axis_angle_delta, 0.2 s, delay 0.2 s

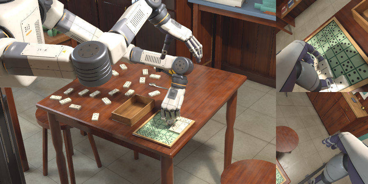R 625 17 375, 0 0 -100, 100 0 0, 96, tips 15 -12 123, 21 106 124, 4 106 125, -13 107 122, -28 104 102. L 580 152 33, 7 12 -99, 43 89 14, 29, tips 15 -16 124, 16 -76 125, 7 -44 63, -10 -42 56, -22 -42 51. Base. Camera 687 -1289 983, -14 86 -49, 99 13 -5

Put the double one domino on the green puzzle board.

right position: 0.0 0.0 0.0
left position: 0.2 -0.1 -0.6; rotation: -0.08 -0.80 0.59 0.4; gripper: 1.4; thumb: 0.0 -0.6 -0.1; index: 0.0 0.6 -0.1; middle: 0.0 0.0 0.0; ring: 0.0 0.0 0.0; little: 0.0 0.0 0.0
base: 0.0 0.0 0.0
